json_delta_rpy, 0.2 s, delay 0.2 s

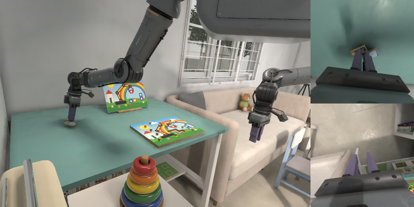R 290 -136 72, 0 0 -100, -81 59 0, 28. L 163 773 43, -13 12 -98, -66 -75 0, 10. Base. Camera -552 104 408, 92 27 -27, 30 -95 8

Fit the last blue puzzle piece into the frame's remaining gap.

{"left": {"position": {"x": 11.2, "y": -37.8, "z": 8.0}, "rotation": {"roll": 0.0, "pitch": 0.3, "yaw": -8.0}, "grip": 0.00}}
